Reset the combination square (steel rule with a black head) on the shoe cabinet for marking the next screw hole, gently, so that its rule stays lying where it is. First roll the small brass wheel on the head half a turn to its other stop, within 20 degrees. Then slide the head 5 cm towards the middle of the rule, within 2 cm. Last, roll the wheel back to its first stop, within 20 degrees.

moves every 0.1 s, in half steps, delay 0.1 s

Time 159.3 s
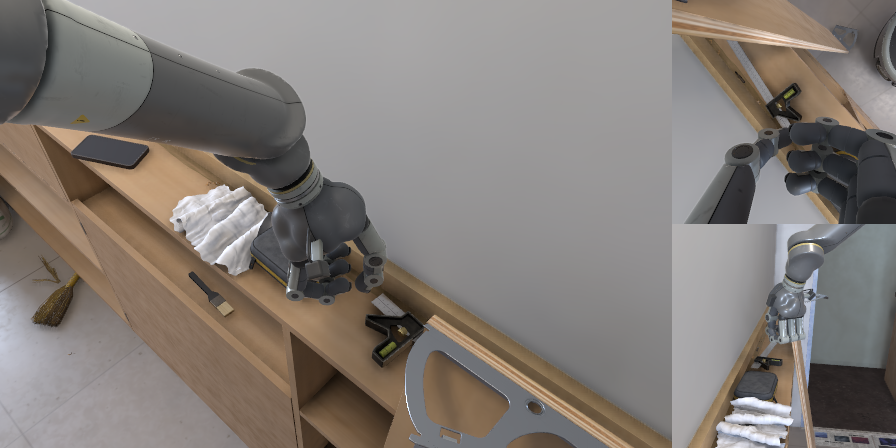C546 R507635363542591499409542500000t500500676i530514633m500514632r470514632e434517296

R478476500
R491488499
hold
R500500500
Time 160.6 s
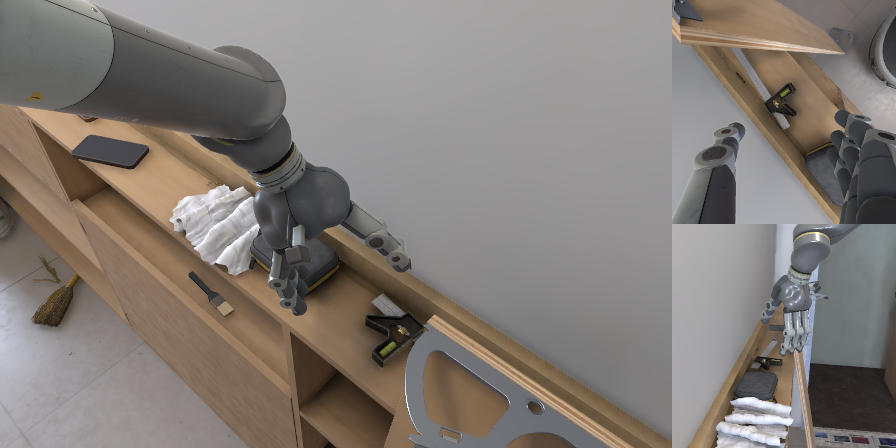C546 R503630363542591499409542500134t500425683i530582680m500581680r470582680e430514294

hold
hold
hold
hold
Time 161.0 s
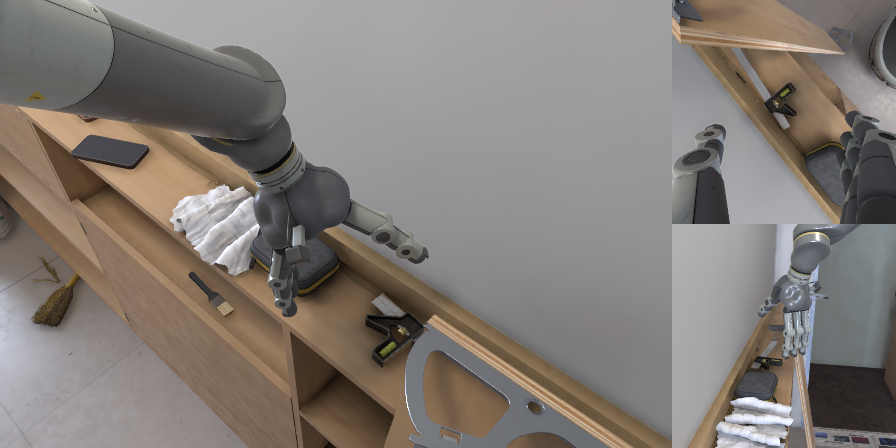C546 R503630363542591499409542500153t500408676i530590678m500590678r470590678e430514294

hold
hold
hold
hold
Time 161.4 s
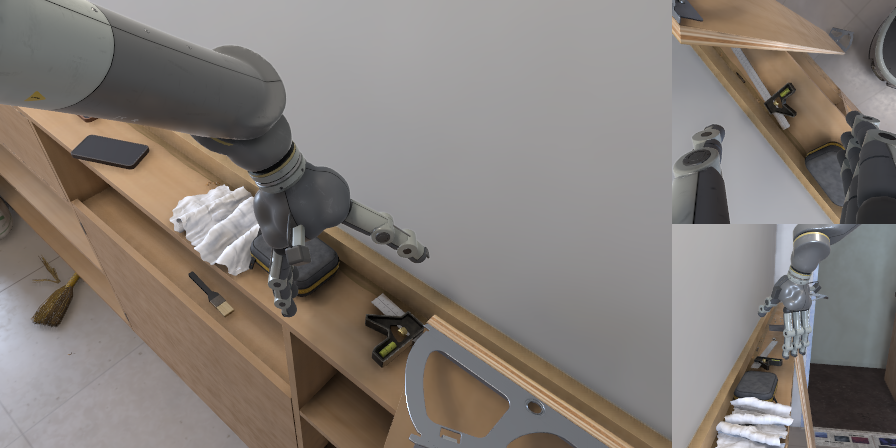C546 R503630363542591499409542500153t500407676i530590678m500590678r470590678e430514294

hold
hold
hold
hold
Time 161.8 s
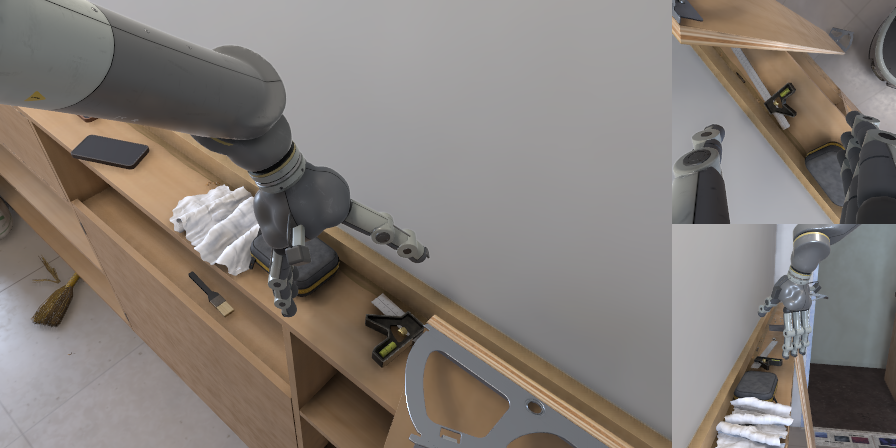C546 R503630363542591499409542500153t500407676i530590678m500590678r470590678e430514294

done
